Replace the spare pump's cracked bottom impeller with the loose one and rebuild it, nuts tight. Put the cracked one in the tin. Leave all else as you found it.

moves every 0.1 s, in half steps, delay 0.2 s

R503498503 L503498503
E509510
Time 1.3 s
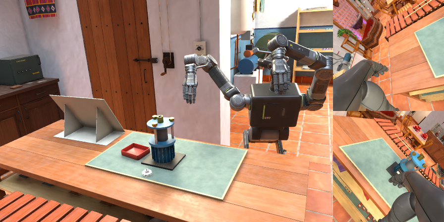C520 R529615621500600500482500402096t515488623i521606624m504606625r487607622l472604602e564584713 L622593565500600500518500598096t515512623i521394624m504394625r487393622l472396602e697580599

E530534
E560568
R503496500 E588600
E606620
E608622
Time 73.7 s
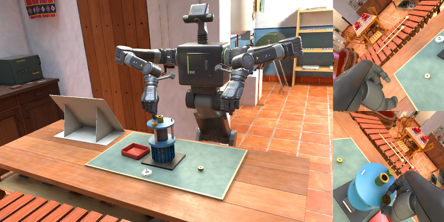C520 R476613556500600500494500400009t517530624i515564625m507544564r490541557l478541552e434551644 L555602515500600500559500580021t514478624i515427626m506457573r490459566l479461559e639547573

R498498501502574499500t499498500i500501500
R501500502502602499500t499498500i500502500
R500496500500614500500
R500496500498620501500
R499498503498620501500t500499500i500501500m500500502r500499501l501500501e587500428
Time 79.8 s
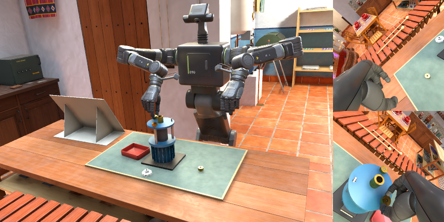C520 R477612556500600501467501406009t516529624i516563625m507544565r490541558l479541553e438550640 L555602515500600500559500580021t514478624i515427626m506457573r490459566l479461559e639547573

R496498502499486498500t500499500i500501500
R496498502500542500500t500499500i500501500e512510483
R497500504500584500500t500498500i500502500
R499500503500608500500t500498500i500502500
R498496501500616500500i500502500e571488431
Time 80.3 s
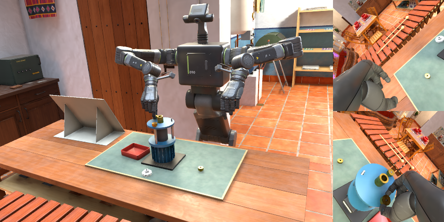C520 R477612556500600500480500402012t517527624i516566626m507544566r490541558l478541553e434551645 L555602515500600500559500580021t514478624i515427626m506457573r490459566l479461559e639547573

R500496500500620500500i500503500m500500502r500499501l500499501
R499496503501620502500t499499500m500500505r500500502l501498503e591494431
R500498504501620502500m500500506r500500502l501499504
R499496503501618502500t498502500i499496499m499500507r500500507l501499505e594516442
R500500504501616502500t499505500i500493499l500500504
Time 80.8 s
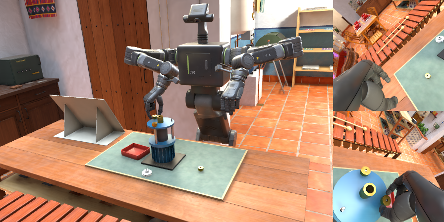C520 R476612556501600500406501466015t516526624i516569626m507544569r490541560l479539555e450551629 L555602515500600500559500580021t514478624i515427626m506457573r490459566l479461559e639547573

R500498504501612502500i500494500
R500500504500576500500t500504500i500496500
R500498504500532500500t500502499i500497499
Rt501505498i501493497m500500498r500500498l500500498
Rt501510497i502489496m500500497r500500497l501500497
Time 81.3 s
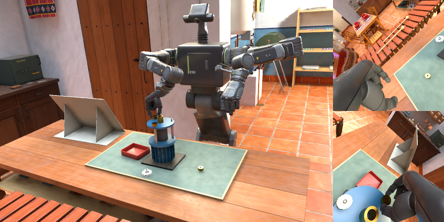C520 R476612556500600500413500549010t515529624i515565626m506543574r490540566l479539560e470557617 L555602515500600500559500580021t514478624i515427626m506457573r490459566l479461559e639547573

Ri501490497
R501496502500478500500i501491498m500500497r500500497l501501497
R499496503500436500500m500500497r500500497e456472519
R499496503500400500500m500500497l500500498
R497496504500384500500m500500497r500500497l500500498
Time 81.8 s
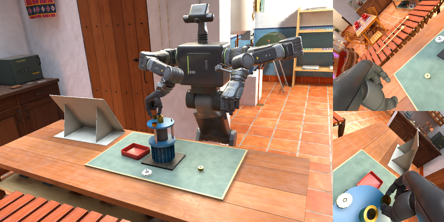C520 R477612556500600500408500540008t516531624i515564625m506544571r490540563l479540556e470557617 L555602515500600500559500580021t514478624i515427626m506457573r490459566l479461559e639547573

R497498504499382498500e416472551
R497498504499384498500m500500497r500500497l500501498
R499498503500384500500
R499498503500382500500m500500497r499501498l500501498e421504566
R499498503499386498500
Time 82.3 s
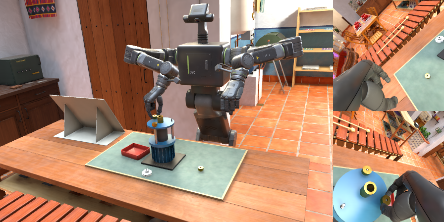C520 R477612556500600500412500452008t516530624i515564625m506544567r491540559l479540553e450549629 L555601515500600500559500580021t514478624i515427626m506457573r490459566l479461559e639547573

R499498503499394498500m500501498e443512557
R498498501499408498500t499507498i501493498r500501499e461504544
R498496501499440498500t500502499i500498499m500500501r501500500
R498496501499484498500t500499500i500501500
R499498503499538498500t500499500i500501500r500499501e507514488
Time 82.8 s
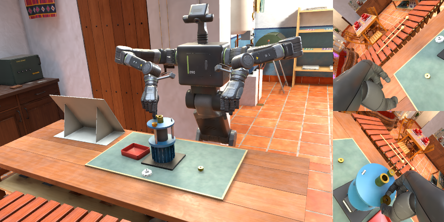C520 R477612556499600500495500400009t516530624i515564625m506545564r490541557l478541552e434551644 L555602515500600500559500580021t514478624i515427626m506457573r490459566l479461559e639547573

R499498503499582498500t499498500i500502500
R499500503499606498500t500498500i500503500
R498498501500614500500
R498498501501618502500e581492429
R501498502501620502500t500499500i500501500m500499504r500500503l500499504e593492427
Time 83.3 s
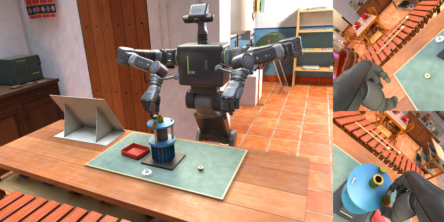C520 R477612556501600500446500416013t516527624i515567625m506544565r490540558l478541552e438552640 L555602515500600500559500580021t514478624i515427626m506457573r490459566l479461559e639547573

R499498503501620502500t500498500m500500506r500499504l500499503e595498435
R499498503500620500500t499501500i500499500m500500508r500500508l500498507
R498498505500620500500t499504500i500496500m500500506
R500498504503616501500t499504500
R500498504503580501500t500503500i500496500
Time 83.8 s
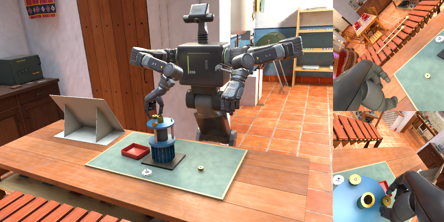C520 R476612555500600499400500494015t516526624i515569625m506543571r490540562l478540555e458552623 L555602515500600500559500580021t514478624i515427626m506457573r490459566l479461559e639547573

Rt500498500i500496500
R498498505500506500500t501502500i500497499
R499498507498498501500t501506499i501493498m500500498r500500498l501501499
R500498504498464501500t501511497i501489496m500500497r500500497l501501497e478482509
R501498502500418500500i501490497m500500497
